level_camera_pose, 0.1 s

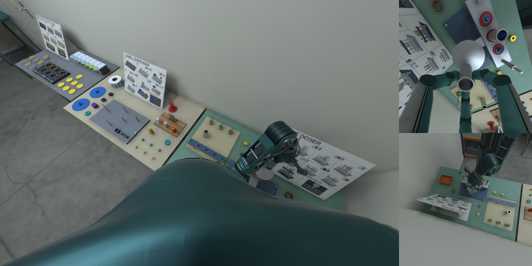R 313 582 188, 0 100 0, -100 0 6, 28, tips 0 -22 152, 20 12 152, -19 11 152. Base. Camera 842, 0 87 49, 100 0 0
R578646297500600500400500506028t500500500i500500500m500500500 B500500500

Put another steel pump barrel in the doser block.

R581645284500600500400500507013t500519491i475485485m523487486
